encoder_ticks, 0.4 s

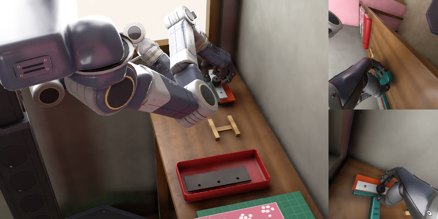R joints -21 53 -54 63 3 -101 92, 507 95 849, 0 0 -100, 87 -50 0, 34, tips 15 22 124, 24 71 125, 6 71 126, -10 42 57, -21 40 52. L joints -9 -11 10 117 39 -76 -111, 399 115 822, 64 2 -76, 10 99 11, 26, tips 15 -25 124, 24 -66 125, 6 -66 125, -10 -43 56, -22 -42 51. Torso joints 571. Base. Camera -40 -807 1638, 28 70 -66, 92 -40 -3
1805,2648,1429,2764,2085,895,3091,34,15,22,124,24,71,125,6,71,126,-10,42,57,-21,40,52,1947,1922,2162,3379,2489,1187,781,26,15,-25,124,24,-66,125,6,-66,125,-10,-43,56,-22,-42,51,571,0,0,2048

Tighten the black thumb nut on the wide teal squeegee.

2030,2587,1318,2961,2206,1162,2625,35,15,22,124,24,71,125,6,72,126,-10,41,63,-22,40,57,1947,1921,2161,3380,2487,1188,782,12,19,-59,111,21,-48,118,5,-50,118,-10,-43,56,-21,-41,51,571,0,0,2048
